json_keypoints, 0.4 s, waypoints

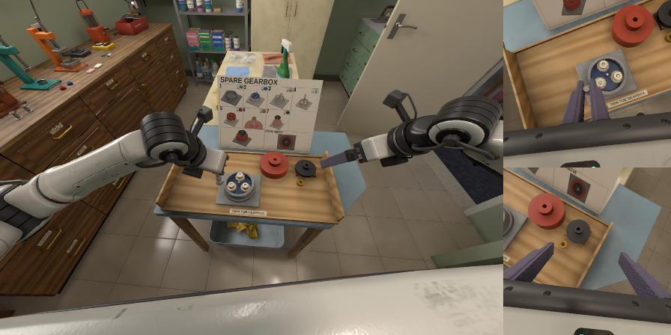R 450 -318 188, 49 10 -87, 20 -98 0, 128. L 464 70 158, 41 -16 -90, -38 -93 -1, 11. Base. Head -5 52. Camera 145 -7 573, 61 -6 -79, -9 -100 0
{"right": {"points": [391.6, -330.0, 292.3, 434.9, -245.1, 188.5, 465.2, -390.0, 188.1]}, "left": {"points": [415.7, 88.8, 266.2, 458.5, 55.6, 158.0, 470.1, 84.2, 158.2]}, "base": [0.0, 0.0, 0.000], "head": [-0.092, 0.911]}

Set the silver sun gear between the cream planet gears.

{"right": {"points": [391.7, -330.0, 292.2, 435.1, -245.0, 188.4, 465.4, -389.8, 187.9]}, "left": {"points": [432.3, 33.4, 254.8, 473.9, -0.4, 147.0, 483.5, 17.1, 147.1]}}
